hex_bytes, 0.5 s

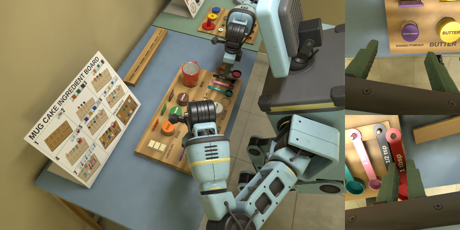R 245 870 874, 1 100 1, 34 -1 94, 13. L 73 795 426, 0 100 0, 61 0 79, 70. Base. Camera 941, -1 81 58, 100 1 0

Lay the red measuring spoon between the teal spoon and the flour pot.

86F2307AC7FF7FF851FFF8008008008008008005E1800800800
